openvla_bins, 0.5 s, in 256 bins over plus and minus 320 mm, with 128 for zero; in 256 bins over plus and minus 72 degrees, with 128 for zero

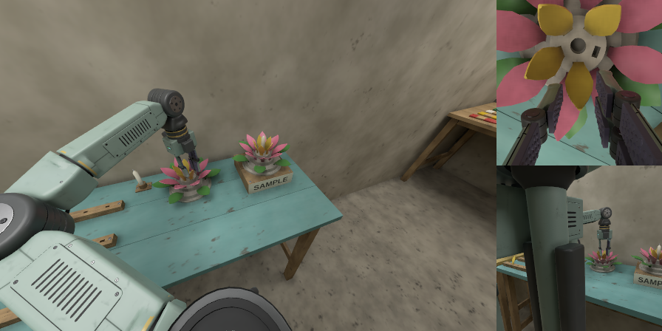R -214 14 612, 4 76 65, 58 -55 60, 31. Base. Camera 1349, 0 -76 -65

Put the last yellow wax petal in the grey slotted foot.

125 122 119 128 124 125 65 128 128 128
